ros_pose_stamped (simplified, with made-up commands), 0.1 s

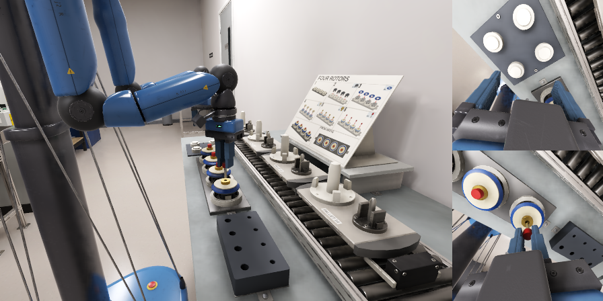R 394 -156 81, 0 0 -100, 71 -70 0, 16. L 389 339 90, 0 0 -100, 72 -70 0, 94. Base. Camera 282 -776 322, 17 93 -31, 98 -19 -3
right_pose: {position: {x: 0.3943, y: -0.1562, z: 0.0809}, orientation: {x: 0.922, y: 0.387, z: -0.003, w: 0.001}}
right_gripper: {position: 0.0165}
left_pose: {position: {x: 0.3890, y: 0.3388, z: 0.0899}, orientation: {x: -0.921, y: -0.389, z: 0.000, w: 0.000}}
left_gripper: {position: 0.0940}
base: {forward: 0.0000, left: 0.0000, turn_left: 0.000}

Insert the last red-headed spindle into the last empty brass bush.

right_pose: {position: {x: 0.3935, y: -0.1559, z: 0.0746}, orientation: {x: 0.922, y: 0.387, z: -0.003, w: 0.001}}
right_gripper: {position: 0.0005}
left_pose: {position: {x: 0.3892, y: 0.3387, z: 0.0899}, orientation: {x: -0.921, y: -0.389, z: -0.001, w: 0.000}}
base: {forward: 0.0002, left: 0.0002, turn_left: 0.000}
